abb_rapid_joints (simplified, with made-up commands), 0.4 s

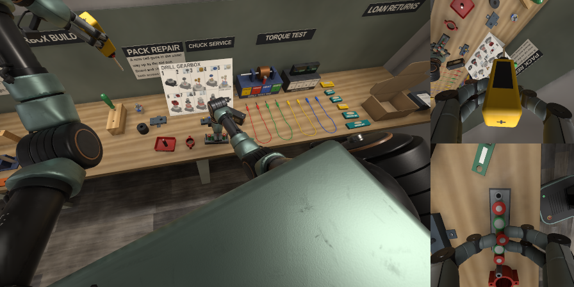R joints 22 2 67 2 -89 -161, 535 -251 65, 0 0 -100, -94 34 0, 9, tips 0 -16 130, 12 11 130, -12 10 131. L joints 68 -12 74 16 -108 -143, 702 55 585, 47 -41 -78, 86 39 32, 36, tips 0 27 145, 12 -26 146, -12 -26 146. Torso joints 935. Base. Camera 115 -30 819, 44 -22 -87, -45 -89 0
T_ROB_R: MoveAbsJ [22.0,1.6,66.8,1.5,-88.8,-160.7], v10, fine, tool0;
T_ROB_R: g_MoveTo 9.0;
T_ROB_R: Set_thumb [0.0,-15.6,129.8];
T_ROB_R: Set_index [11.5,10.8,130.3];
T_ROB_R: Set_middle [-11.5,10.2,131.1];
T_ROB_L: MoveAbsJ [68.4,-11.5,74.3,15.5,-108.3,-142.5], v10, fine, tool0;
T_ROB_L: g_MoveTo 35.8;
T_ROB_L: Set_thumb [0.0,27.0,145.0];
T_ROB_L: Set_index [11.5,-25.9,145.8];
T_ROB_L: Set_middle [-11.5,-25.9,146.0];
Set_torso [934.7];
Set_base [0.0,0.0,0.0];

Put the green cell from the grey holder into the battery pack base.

T_ROB_R: MoveAbsJ [27.4,2.9,57.2,5.0,-89.3,-161.8], v100, fine, tool0;
T_ROB_R: g_MoveTo 0.0;
T_ROB_R: Set_thumb [0.0,-9.4,127.2];
T_ROB_R: Set_index [11.5,4.9,126.6];
T_ROB_R: Set_middle [-11.5,3.5,127.1];
T_ROB_L: MoveAbsJ [68.4,-11.5,74.5,15.5,-108.4,-142.5], v10, fine, tool0;
T_ROB_L: g_MoveTo 20.9;
T_ROB_L: Set_thumb [0.0,0.2,134.1];
T_ROB_L: Set_index [11.5,-4.8,139.0];
T_ROB_L: Set_middle [-11.5,-5.2,139.4];
